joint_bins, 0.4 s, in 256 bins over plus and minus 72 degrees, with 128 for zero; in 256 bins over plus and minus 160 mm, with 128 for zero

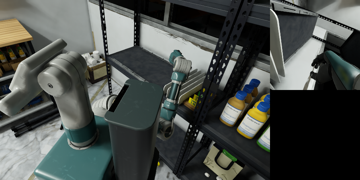R joints -37 27 125 108 48 -73 -90, -149 -734 858, -43 -84 -32, 89 -45 -2, 15, tips 15 32 124, 24 62 125, 6 62 125, -10 40 66, -21 39 60. Torso joints 411. Base. Camera -159 205 1360, 23 -73 -64, -95 -32 1

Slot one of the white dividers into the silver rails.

119 135 138 114 135 107 143 41 128 128 128 128 128 128 128 128 128 128 128 128 128 128 128 127 128 128 128
